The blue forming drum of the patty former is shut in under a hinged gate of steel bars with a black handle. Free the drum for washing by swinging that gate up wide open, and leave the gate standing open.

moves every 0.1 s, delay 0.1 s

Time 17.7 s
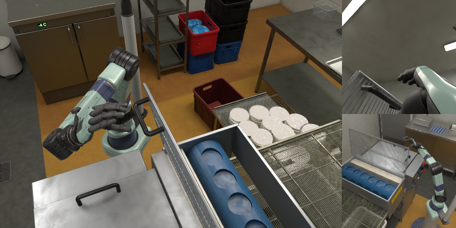C547 R469647386600500499500401487088t515494625i522596626m506599625r488603622l472600604e457666473

R462500521500515500500
R472500519500512500500
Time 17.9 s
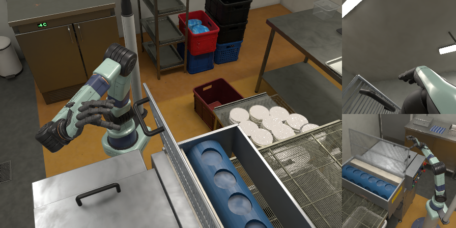C547 R460646389599500489499401487096t515489623i521601626m504606625r488607621l472604602e454665477

R482501514500509500500
R491501507
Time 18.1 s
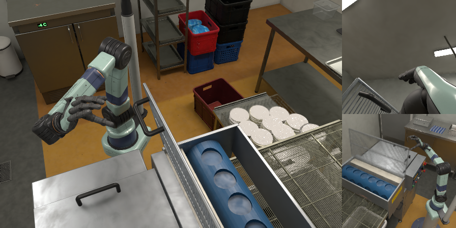C547 R455646393598500481498401487096t515488623i521602626m504607625r488607621l472604602e448663485

hold
hold
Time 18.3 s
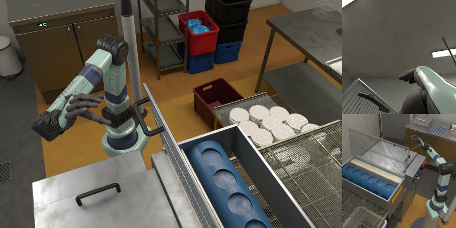C547 R454647394598500479497401487096t515488623i521602626m504607625r488607621l472604602e445662489

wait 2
R500500501
hold
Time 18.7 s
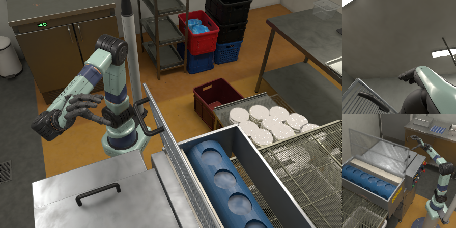C547 R454647394598500479497401487096t515488623i521602626m504607625r488607621l472604602e445662489

hold
hold
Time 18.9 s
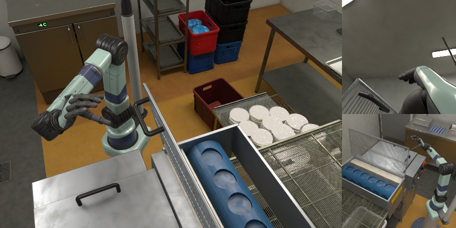C547 R454647394598500479497401487096t515488623i521602625m504607625r488607621l472604602e444662489

hold
hold
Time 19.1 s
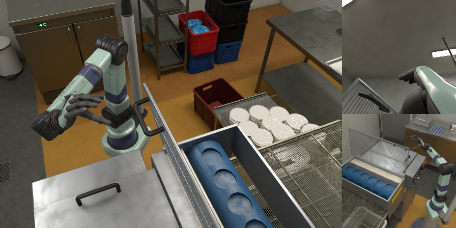C547 R454647394598500479497401487096t515488623i521602625m504607625r488607621l472604602e444662490

hold
hold
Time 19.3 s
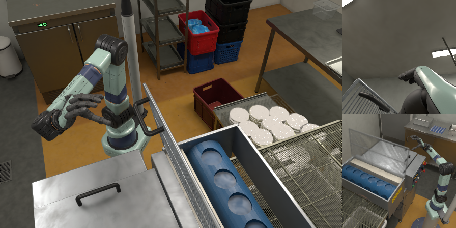C547 R454647394598500479497401487096t515488623i521602625m504607625r488607621l472604602e444662490

hold
hold
